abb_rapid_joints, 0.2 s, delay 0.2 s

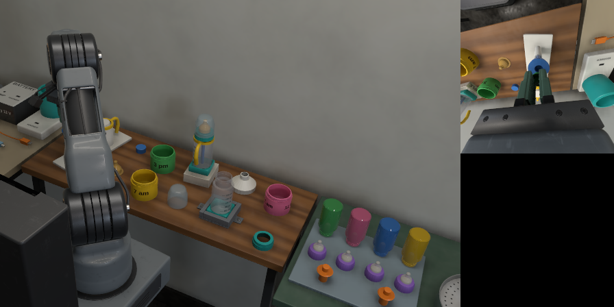R joints -48 36 84 0 59 44, 408 390 164, 0 0 -100, -7 100 0, 11. Torso joints 496. Base. Camera -538 -544 980, 75 34 -58, 47 -88 9
MoveAbsJ [-48.2,36.1,84.4,0.2,59.3,43.9], vmax, fine, tool0;
g_MoveTo 10.9;
Set_torso [496.3];
Set_base [0.0,0.0,0.0];

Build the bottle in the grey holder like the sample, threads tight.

MoveAbsJ [-48.4,38.5,84.8,0.2,56.5,44.1], vmax, fine, tool0;
g_MoveTo 7.9;
Set_base [0.1,0.0,0.0];
